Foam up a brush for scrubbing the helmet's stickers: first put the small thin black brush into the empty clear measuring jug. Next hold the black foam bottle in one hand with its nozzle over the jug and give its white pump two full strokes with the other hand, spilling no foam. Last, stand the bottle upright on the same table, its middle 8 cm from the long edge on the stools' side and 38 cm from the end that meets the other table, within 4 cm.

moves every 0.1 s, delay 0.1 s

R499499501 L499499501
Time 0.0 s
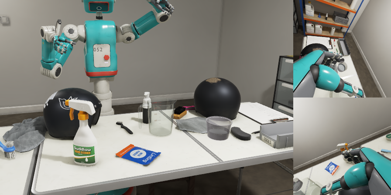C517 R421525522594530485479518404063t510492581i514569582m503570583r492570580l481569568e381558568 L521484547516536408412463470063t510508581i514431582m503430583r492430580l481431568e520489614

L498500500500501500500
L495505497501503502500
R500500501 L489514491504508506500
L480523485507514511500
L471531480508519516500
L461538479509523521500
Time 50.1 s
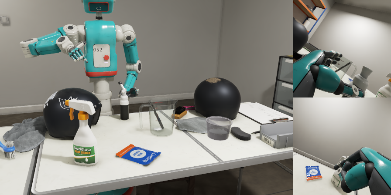C517 R438540517567571477515456411000t514529553i512530582m504529549r493527543l485526540e363531561 L478587571475484404407533518063t510508581i514430582m502430583r491430580l482432568e480566643

hold
hold
hold
hold
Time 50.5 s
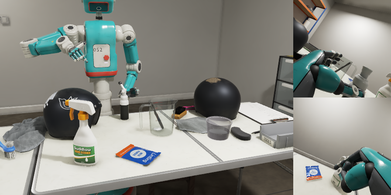C517 R438540517567571477515456411000t514529553i512530582m504529549r493527543l485526540e363531561 L478587571475484404407533518063t510508581i514430582m502430583r491430580l482432568e480566643

done
